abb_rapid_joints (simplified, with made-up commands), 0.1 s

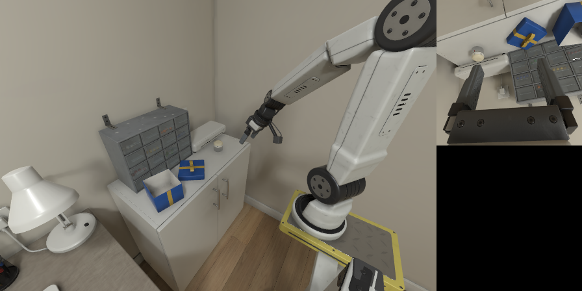R joints 34 -6 137 29 32 133, 416 -149 303, 42 3 -91, 14 99 9, 68. Camera 162 408 666, 49 -67 -55, -81 -59 0
MoveAbsJ [34.1,-5.7,136.7,28.7,32.3,132.9], v10, fine, tool0;
g_MoveTo 68.0;

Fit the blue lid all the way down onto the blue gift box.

MoveAbsJ [29.2,1.5,132.4,24.4,31.7,130.3], v300, fine, tool0;
